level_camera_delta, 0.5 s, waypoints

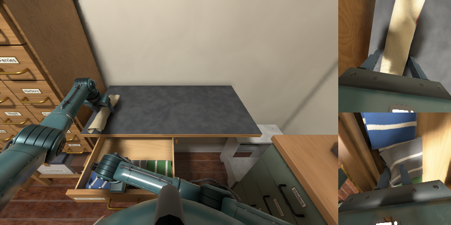R -173 587 237, 0 97 23, -1 -23 97, 28. L -355 498 568, -1 95 31, 100 1 0, 78. Base. Head 0 42. Camera 1380, 0 67 74, 100 0 0

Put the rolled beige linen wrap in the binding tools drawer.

R500489498498500500500 L500500500 B500500500
